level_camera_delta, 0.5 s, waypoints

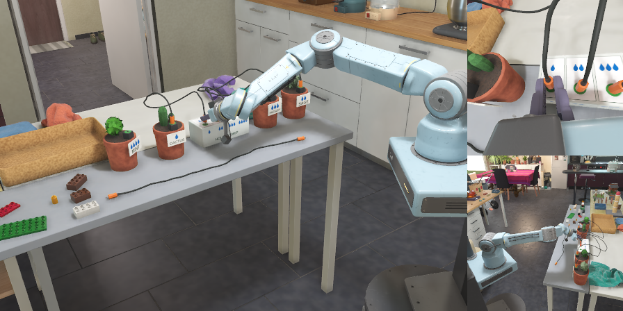R -121 620 1469, -65 46 60, 69 1 73, 12. Base. Camera 1484, -2 46 89, 100 4 0

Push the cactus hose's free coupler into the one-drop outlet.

R500519500500500500488 B500500500
